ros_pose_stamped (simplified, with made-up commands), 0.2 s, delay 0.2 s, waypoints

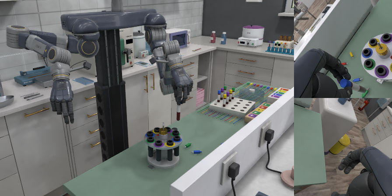R 379 -440 245, 0 0 -100, 92 -39 0, 45, tips 15 17 124, 24 77 125, 7 77 126, -10 40 66, -21 39 60. L 498 8 231, 0 0 -100, -96 26 0, 11, tips 15 -32 124, 24 -57 125, 7 -57 125, -10 -42 57, -22 -42 52. Base. Camera 1278 -729 677, -75 54 -38, 59 80 -2
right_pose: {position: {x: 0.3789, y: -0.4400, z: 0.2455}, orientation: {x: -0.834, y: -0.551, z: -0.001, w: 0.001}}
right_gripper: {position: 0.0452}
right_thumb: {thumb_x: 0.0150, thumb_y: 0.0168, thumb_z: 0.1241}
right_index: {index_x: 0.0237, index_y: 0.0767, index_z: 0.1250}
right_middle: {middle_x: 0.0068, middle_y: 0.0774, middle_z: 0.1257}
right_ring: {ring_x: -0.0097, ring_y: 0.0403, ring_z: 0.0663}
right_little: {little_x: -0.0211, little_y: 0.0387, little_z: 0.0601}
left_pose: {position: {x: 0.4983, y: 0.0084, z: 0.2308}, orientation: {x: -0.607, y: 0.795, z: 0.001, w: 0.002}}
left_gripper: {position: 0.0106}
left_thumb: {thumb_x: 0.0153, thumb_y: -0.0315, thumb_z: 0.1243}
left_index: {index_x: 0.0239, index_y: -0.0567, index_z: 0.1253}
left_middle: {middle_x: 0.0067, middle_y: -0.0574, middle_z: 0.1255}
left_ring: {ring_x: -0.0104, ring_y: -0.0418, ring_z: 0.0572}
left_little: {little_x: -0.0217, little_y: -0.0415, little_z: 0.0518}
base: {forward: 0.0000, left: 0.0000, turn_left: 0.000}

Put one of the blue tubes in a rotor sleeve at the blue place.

right_gripper: {position: 0.0465}
right_thumb: {thumb_x: 0.0152, thumb_y: 0.0167, thumb_z: 0.1241}
right_middle: {middle_x: 0.0068, middle_y: 0.0773, middle_z: 0.1257}
right_ring: {ring_x: -0.0097, ring_y: 0.0404, ring_z: 0.0663}
right_little: {little_x: -0.0208, little_y: 0.0386, little_z: 0.0601}
left_pose: {position: {x: 0.4925, y: -0.0920, z: 0.2474}, orientation: {x: -0.607, y: 0.795, z: -0.001, w: 0.001}}
left_gripper: {position: 0.0000}
left_thumb: {thumb_x: 0.0160, thumb_y: -0.0376, thumb_z: 0.1228}
left_index: {index_x: 0.0225, index_y: -0.0534, index_z: 0.1242}
left_middle: {middle_x: 0.0063, middle_y: -0.0534, middle_z: 0.1239}
left_ring: {ring_x: -0.0097, ring_y: -0.0409, ring_z: 0.0582}
left_little: {little_x: -0.0212, little_y: -0.0407, little_z: 0.0524}
base: {forward: -0.0001, left: -0.0001, turn_left: 0.000}
